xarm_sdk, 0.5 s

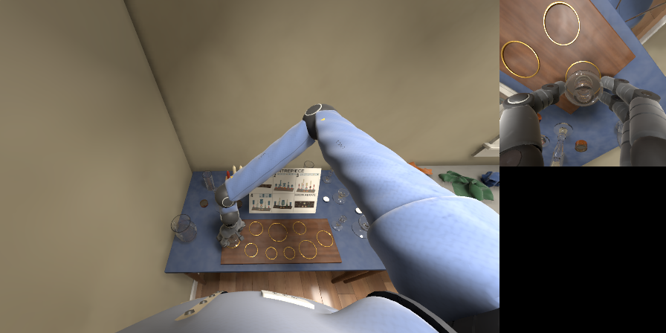R 464 86 91, 4 4 -100, -62 78 0, 58, tips 0 -40 176, 15 40 178, -15 41 178. Base. Camera 137 -4 986, 68 -1 -74, -1 -100 0
arm.set_servo_cartesian([463.9, 86.2, 90.8, 179.7, 3.4, -141.7])
arm.set_gripper_position(325)
arm.move_thumb(0.0, -40.5, 176.3)
arm.move_index(15.2, 39.9, 178.1)
arm.move_middle(-15.2, 40.7, 178.1)
base.move(0.0, 0.0, 0.0)

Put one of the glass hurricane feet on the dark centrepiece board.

arm.set_servo_cartesian([469.3, 90.6, 87.7, 179.8, -0.1, -141.7])
arm.set_gripper_position(242)
arm.move_thumb(0.0, -14.1, 169.3)
arm.move_index(15.2, 19.0, 173.8)
arm.move_middle(-15.2, 19.8, 174.0)
